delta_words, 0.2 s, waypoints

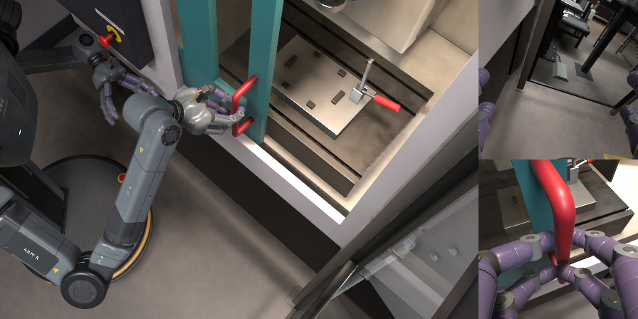R -9 1099 601, 71 60 37, 46 0 -89, 8, tips 22 -10 172, 22 18 178, -22 5 174, -22 -8 174. L -339 1425 788, 62 29 -73, -62 -38 -68, 151, tips 22 88 176, 22 -88 176, -22 -88 176, -22 88 176. Camera 2300, 1 92 39, 100 -1 0

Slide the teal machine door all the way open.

R left 79 up 1 away 73 cw 2 close 8t500513493i500462481m500475485r500525486 L left 1 away 1 tipaway 0
